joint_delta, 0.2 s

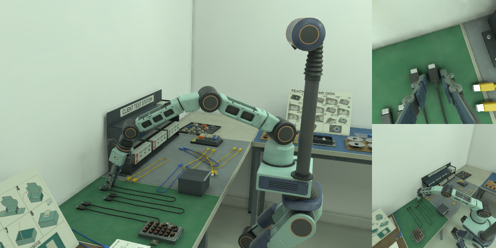R joints -30 60 -9 58 -3 42 28, 727 279 826, 37 0 -93, -1 -100 0, 30. Torso joints 295. Base. Camera -80 1624 1536, 31 -91 -27, -95 -33 2

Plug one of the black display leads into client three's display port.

R500503500498500499500470
